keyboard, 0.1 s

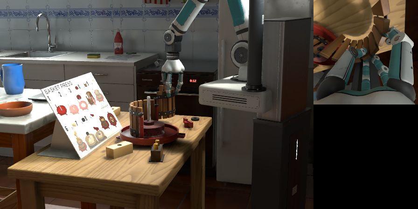R 72 412 2063, 0 100 0, 100 0 -7, 9, tips 0 -8 147, 67 -17 149, 7 13 151, -8 12 150, -65 -20 150. Base. Camera 578, 0 23 97, 100 2 0

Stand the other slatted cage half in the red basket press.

> r5 s2 q5 x9
